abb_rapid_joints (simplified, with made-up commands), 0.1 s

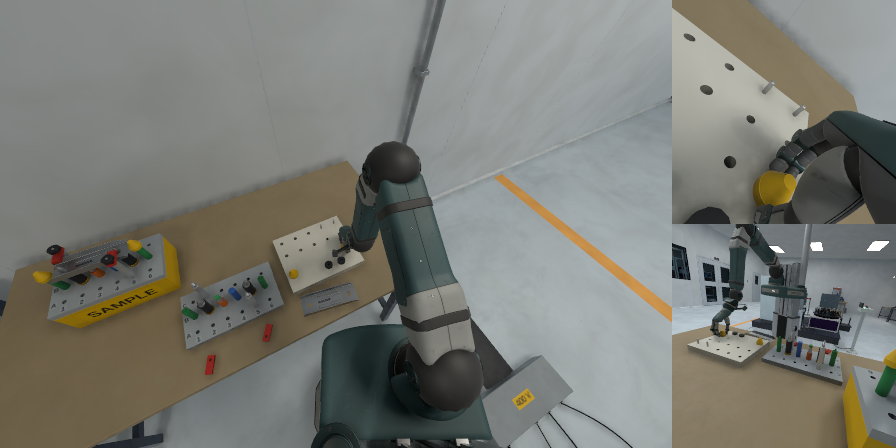R joints -14 55 119 -31 0, 529 135 44, 0 0 -100, 97 24 0, 32, tips 15 22 125, 24 68 125, 6 68 126. Torso joints 776. Base. Head 0 54. Camera 13 173 898, 59 0 -81, 0 -100 0
MoveAbsJ [-14.3,55.4,118.6,-31.0,0.1], v10, fine, tool0;
g_MoveTo 31.5;
Set_thumb [15.0,21.8,124.5];
Set_index [24.4,68.3,125.2];
Set_middle [6.3,68.3,125.6];
Set_torso [775.5];
Set_base [0.0,0.0,0.0];
Set_head [0.0,53.9];

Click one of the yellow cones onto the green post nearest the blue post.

g_MoveTo 13.9;
Set_thumb [16.5,41.0,119.5];
Set_index [22.8,62.1,123.7];
Set_middle [6.3,59.8,122.6];
